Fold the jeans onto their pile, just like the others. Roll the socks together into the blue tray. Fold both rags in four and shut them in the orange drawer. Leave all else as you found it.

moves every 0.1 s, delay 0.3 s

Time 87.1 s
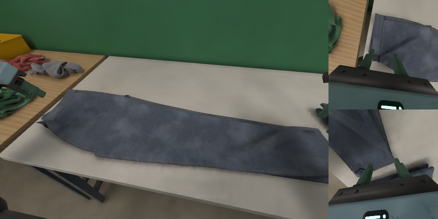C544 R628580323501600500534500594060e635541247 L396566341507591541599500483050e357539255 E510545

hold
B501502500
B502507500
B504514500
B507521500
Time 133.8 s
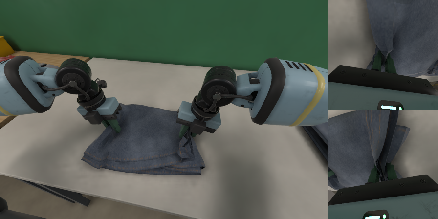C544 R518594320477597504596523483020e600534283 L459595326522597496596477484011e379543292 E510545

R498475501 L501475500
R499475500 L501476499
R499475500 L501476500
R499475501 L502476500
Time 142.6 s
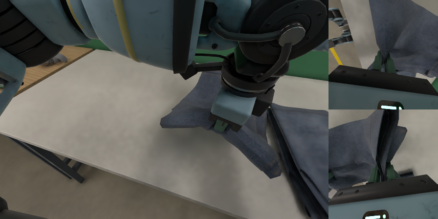C544 R558558352491598485552518584017e583523287 L533559303509598515552482584010e453508305 E510545

B489460515
B489459515
B489459515
B489459515
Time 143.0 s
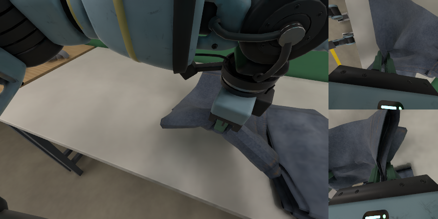C544 R558558352491598485552518584017e583523287 L533559303509598515552482584010e453508305 E510545

B489459515
B489458515
B489458515
B489459515
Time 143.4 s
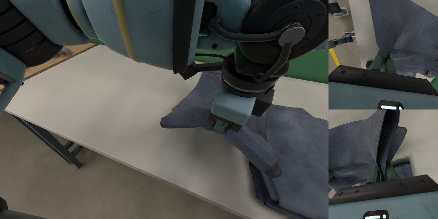C544 R558558352491598485552518584017e583523287 L533559303509598515552482584010e453508305 E510545

B489460515
B489460515
B489460515
B489461514
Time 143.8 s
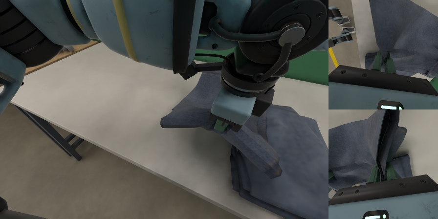C544 R558558352491598485552518584017e583523287 L533559303509598515552482584010e453508305 E510545

B490462514
B490463514
B490464513
B490465513
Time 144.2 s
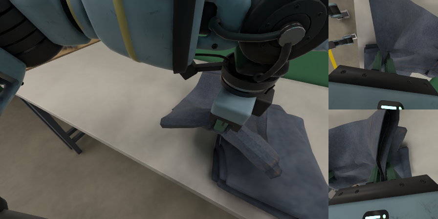C544 R558558352491598485552518584017e583523287 L533559303509598515552482584010e453508305 E510545

B491466512
B491467512
B492469511
B492470511
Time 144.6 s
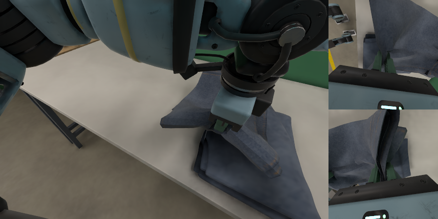C544 R558558352491598485552518584017e583523287 L533559303509598515552482584010e453508305 E510545

B492471511
B492473510
B493475509
B494477508
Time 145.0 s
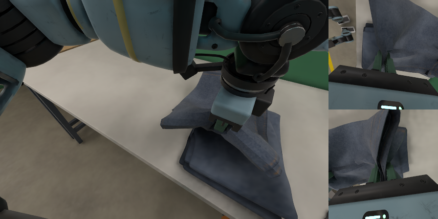C544 R558558352491598485552518584017e583523287 L533559303509598515552482584010e453508305 E510545

B494479508
B495481507
B495482507
B495484506
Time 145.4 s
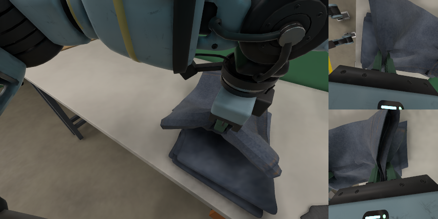C544 R558558352491598485552518584017e582523288 L533559303509598515552482584010e452508305 E510545

B496486505
B497489504
B498491504
B498493503
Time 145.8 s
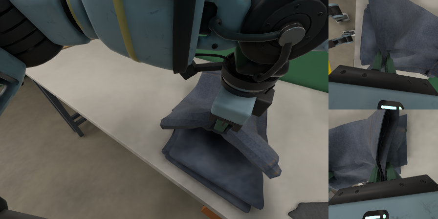C544 R558558352491598485552518584017e582523288 L533559303509598515552482584010e452508305 E510545

B498495502
B499497501
hold
hold
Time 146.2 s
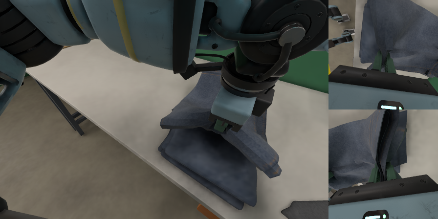C544 R558558352491598485552518584017e582523288 L533559303509598515552482584010e452508305 E510545

hold
hold
R500499499500500500500 L500499499500500500500
hold
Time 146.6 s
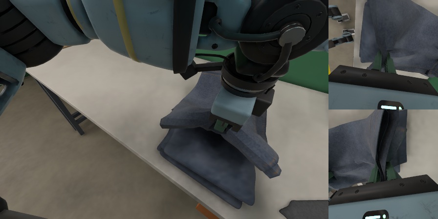C544 R558558352491598485552518584017e582523288 L533559303509598515552482584010e452508306 E510545

hold
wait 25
R500507500 L499507499
R499514500 L499515499
R499518501 L499518499500499500500
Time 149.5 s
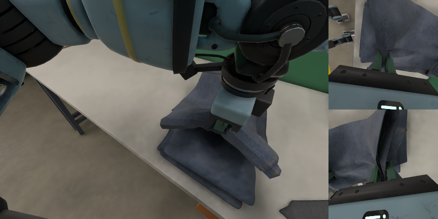C544 R558558352491598485552518583017e582523288 L533559303509598515552482583010e452508306 E510545

R499516501500499501500 L499517498
R499515500 L498515498
R499515499 L498515498500499499500
R499514499 L499514499
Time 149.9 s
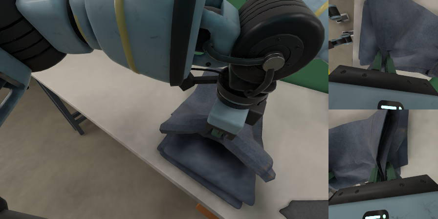C544 R558565353491598484552518583017e584527288 L532566303509598516552482584010e452511307 E510545

R499513500499499501500 L499513499
R499512500 L499512498501499500500
R500512500 L499511499
R500511500499499501500 L499511499501500500500
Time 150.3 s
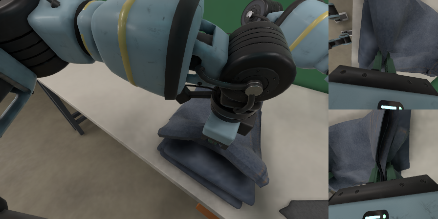C544 R558571353490598484552519584017e585530288 L532572303510598516551481584009e451514308 E510545

R500511500 L499511499501500499500
R499511500 L499510499
R500511500499499500500 L499510499
R500512501498499501500 L499510500501499500500
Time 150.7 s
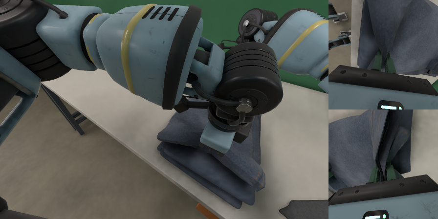C544 R558576353489598483551520584017e585533289 L532577302511598517551480584009e452516309 E510545

R501514501 L499510500
R502515502 L499510500501500499500
R503515503499500499500 L500510501
R504514503 L501508503
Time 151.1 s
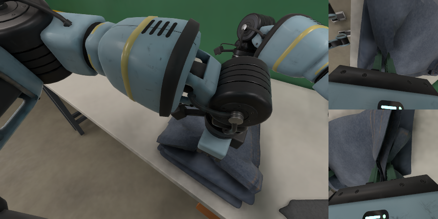C544 R558578354488598482550522584017e584534290 L531580302511598519550478584010e452517310 E510545

hold
hold
hold
hold
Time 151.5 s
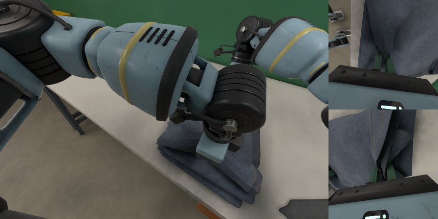C544 R558579354487597481550523583018e583535290 L531581301513597519551477583010e452518310 E510545

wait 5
R504501503500500499515 L500497504500503501514
R504491503501500498513 L500490504500507501513
R504490503502500497500 L500492502
R502492502504500497512 L499496498500502500513
R503496504505500497500 L498499496
R504498506505500497523 L497500495500500500525
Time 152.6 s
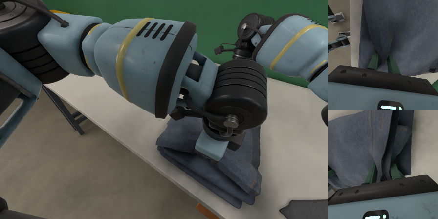C544 R558576354488597481551522583031e582532289 L531578301513597518556478580023e450516309 E510545

R504499508504500497500 L496500494
R505499508504500497512 L495500493500500500512
R505500508504500498500 L494500492
R505500508504500498513 L494501492500500500513
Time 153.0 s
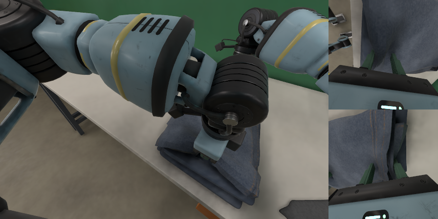C544 R560575356492599488551515585055e584531289 L530578300513597518556478580049e449516309 E510545

R505500508504500497500 L495501493
R505500508505500497512 L495501494500500500513
R504500508505500497500 L496500494
R504499507504500497513 L497500494500500500513e500495498
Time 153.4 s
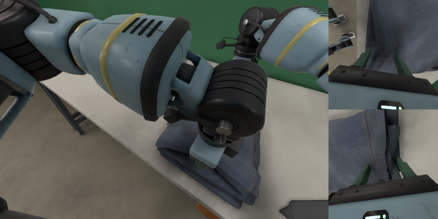C544 R562574360496600493552508585080e583531289 L528578297513597518556477580074e448516310 E510545

R503498505504500498500 L497500496e499494498
R503496503504500498500 L497499497
R503487501 L497491500500503500500
R502477499 L496481502500506500500
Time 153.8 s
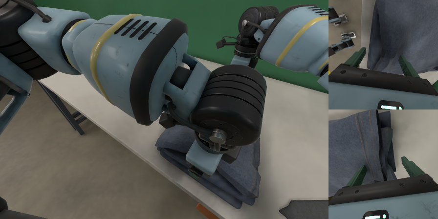C544 R564574363500600500552500585105e584530289 L526578294513597519556477580100e447514309 E510545

R503464497 L493470505500508500500
R505457495 L491462507500508500500
R507461493 L489463508500508500500
R508472492500500500503 L487469509500508501500
